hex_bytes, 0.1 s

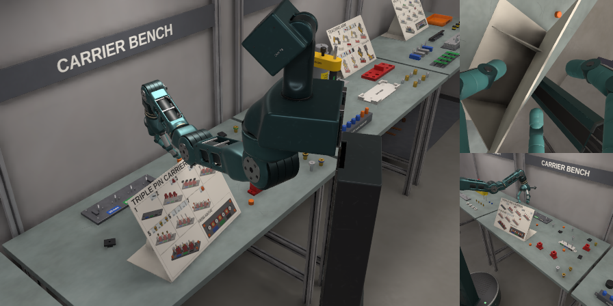R -187 874 1477, 49 87 5, 77 -41 -50, 75, tips 0 -46 153, 39 23 153, -39 23 153. Base. Camera 1174, -1 52 85, 100 1 0

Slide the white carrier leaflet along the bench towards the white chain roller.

80180F8538008008008338008197FF7ED7EF80281C7EE7FF800800800
